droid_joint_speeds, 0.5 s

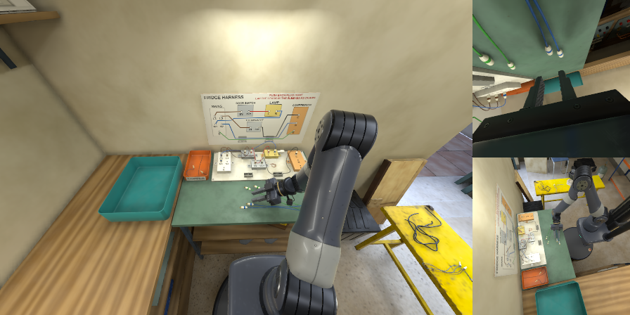R joints 18 48 108 63 62 27, 419 66 68, 7 80 -59, -100 9 0, 28. Torso joints 480. Base. Head 0 45. Camera 22 153 728, 71 0 -71, 0 -100 0

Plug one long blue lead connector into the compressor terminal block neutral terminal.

[0.01, 0.07, 0.05, 0.14, -0.06, -0.11, 0.74, 0.000, 0.000, 0.000, 0.000, 0.00, 0.00]
